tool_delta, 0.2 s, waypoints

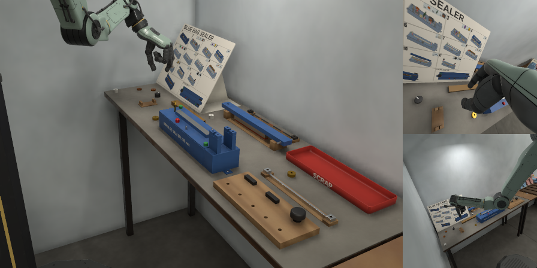R -150 505 1640, -1 100 0, 99 0 -15, 19, tips 20 29 148, 20 82 150, 8 53 89, -13 48 79. Base. Camera 671, 1 43 90, 100 -2 0

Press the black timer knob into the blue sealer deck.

R541483495500501485503t500498501i500502501m499500500r500500500 B500500500
